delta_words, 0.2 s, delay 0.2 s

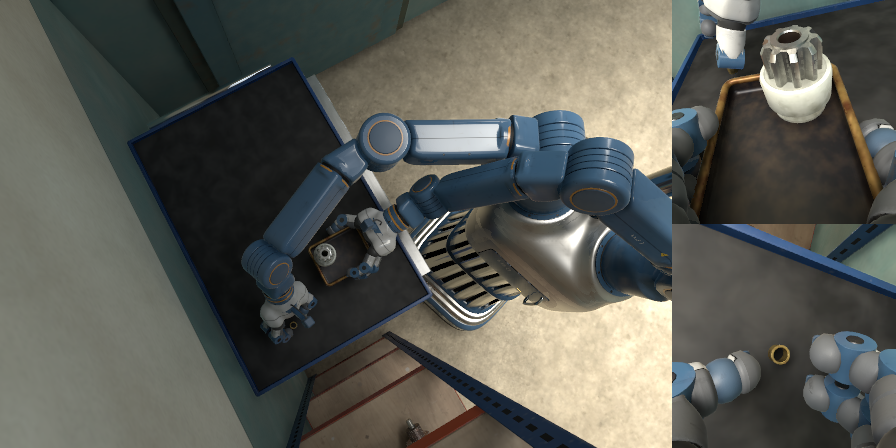R -90 1031 -46, 15 85 -51, -74 -25 -62, 27, tips 0 -26 108, 15 24 109, -15 24 109. L 30 1018 108, -79 41 -46, -45 13 88, 87, tips 0 56 116, 15 -50 118, -14 -58 117. Camera 1087, 1 99 16, 100 -1 0

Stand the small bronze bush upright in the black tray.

R right 1 down 16 near 6 tipaway 0 open 1t500500500i500501500m500500500 L down 1 tipaway 0 close 15t500492500i500502500m501510501
